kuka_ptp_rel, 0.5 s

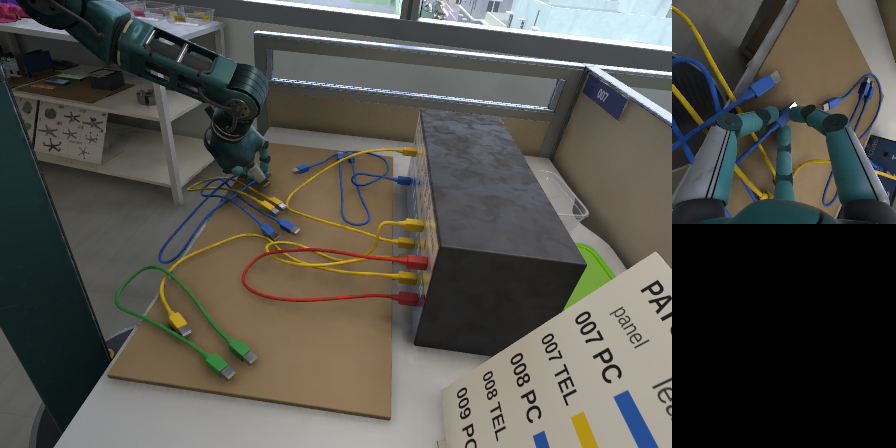R joints 34 -16 86 27 -94 -14, 291 6 28, 53 25 -81, 73 -62 29, 16, tips 0 -16 153, 13 8 153, -15 9 153. Torso joints 812. Base. Camera -54 -687 442, 52 64 -57, 81 -59 7

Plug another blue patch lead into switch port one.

PTP_REL {A1 0.09, A2 0.01, A3 0.00, A4 -0.02, A5 -0.06, A6 -0.07}
GRIP(0.0)
SET_thumb({thumb_x 0.0, thumb_y 2.6, thumb_z -2.9})
SET_index({index_x -7.5, index_y -4.2, index_z -4.4})
SET_middle({middle_x 4.6, middle_y -3.4, middle_z -4.0})
